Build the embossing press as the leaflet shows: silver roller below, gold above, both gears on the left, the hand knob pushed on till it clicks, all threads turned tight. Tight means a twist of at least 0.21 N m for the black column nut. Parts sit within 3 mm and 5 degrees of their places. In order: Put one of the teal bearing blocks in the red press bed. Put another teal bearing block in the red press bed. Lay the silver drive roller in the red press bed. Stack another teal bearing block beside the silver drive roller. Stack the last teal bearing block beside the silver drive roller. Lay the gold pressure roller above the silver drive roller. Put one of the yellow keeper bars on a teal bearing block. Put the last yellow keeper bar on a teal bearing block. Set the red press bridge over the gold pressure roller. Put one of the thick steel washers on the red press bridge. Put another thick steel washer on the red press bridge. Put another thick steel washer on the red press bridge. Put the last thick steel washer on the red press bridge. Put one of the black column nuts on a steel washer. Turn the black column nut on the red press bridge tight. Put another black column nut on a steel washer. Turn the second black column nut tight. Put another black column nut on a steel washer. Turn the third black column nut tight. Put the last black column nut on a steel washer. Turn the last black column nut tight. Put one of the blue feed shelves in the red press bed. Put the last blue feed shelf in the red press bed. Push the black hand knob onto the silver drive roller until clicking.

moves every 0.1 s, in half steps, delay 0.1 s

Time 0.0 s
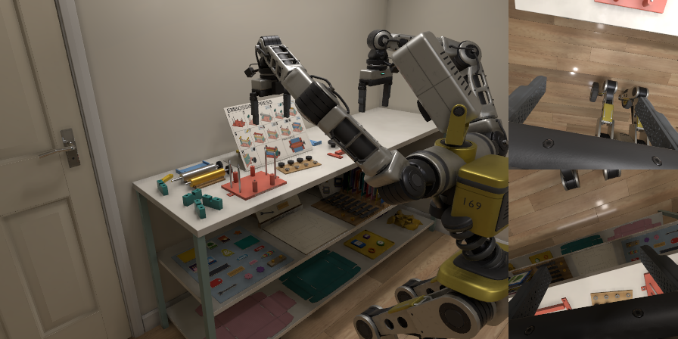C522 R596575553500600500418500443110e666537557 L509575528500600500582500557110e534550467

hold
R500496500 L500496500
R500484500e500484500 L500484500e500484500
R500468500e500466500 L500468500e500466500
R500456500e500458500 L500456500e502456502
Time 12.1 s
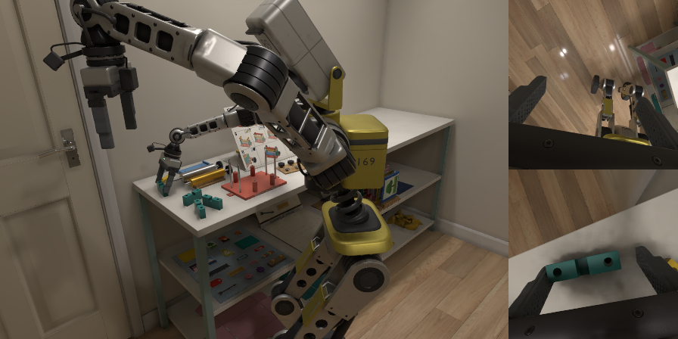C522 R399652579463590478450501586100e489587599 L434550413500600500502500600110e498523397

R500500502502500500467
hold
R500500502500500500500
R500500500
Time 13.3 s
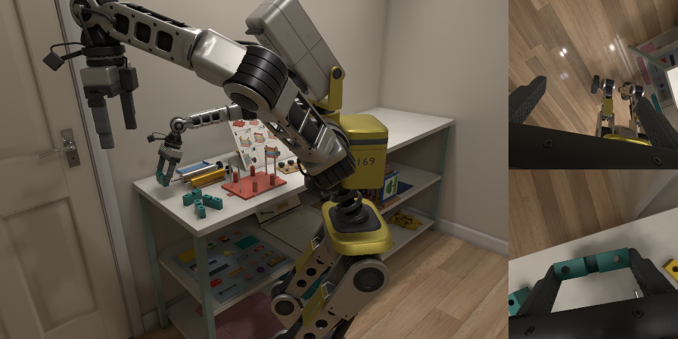C522 R404638571465591476441499581080e492582603 L434550413500600500502500600110e498523397

R559446398498470498500
R559446396500466498500
R559446394500466500500
R559446394498466500500
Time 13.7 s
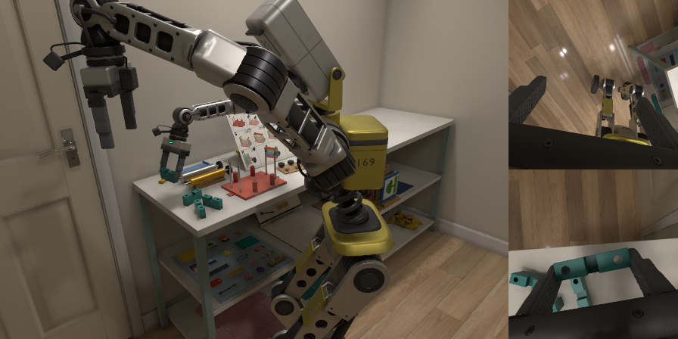C522 R416628552471591469426500568080e494576605 L434550413500600500502500600110e498524397

R561446397498468500500
R559446398500470498500
R557448400500472498500e469472472
R554452408498476500500e473468473
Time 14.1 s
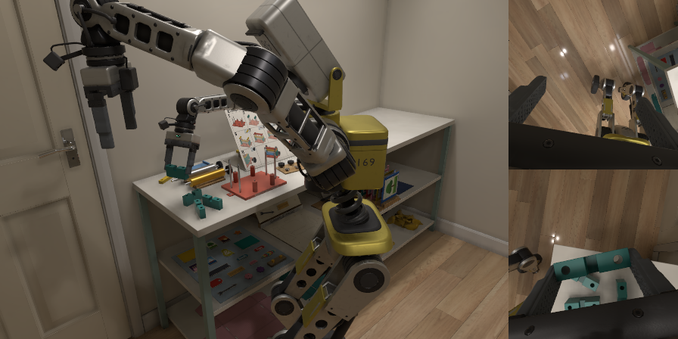C522 R431614526481591463411500546080e490572601 L434550413500600500502500600110e498524397

R543462431498484500500e477478475
R528476455500490500500
R513488477
hold
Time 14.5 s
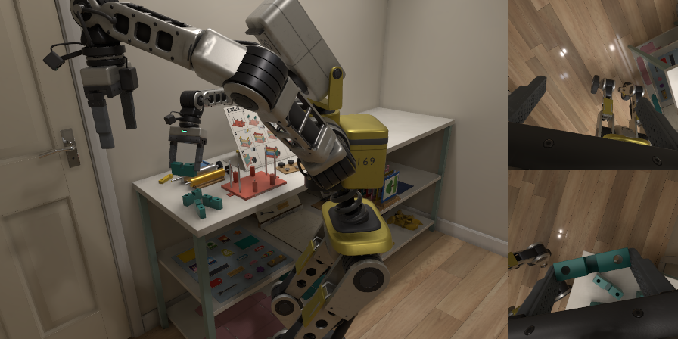C522 R439608514485591461407500536080e485567596 L434550413500600500502500600110e498523397

hold
hold
B499500497
B499500487
B500500472
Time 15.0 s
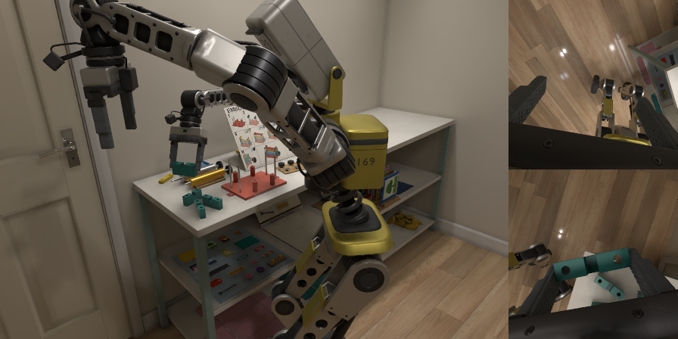C522 R440607514484591461407500536080e485567596 L433550414500600500503500600110e498523397

R500500502 L500500504 B501500458
L498500504 B500500447
B500500438
R502498502 B500500432
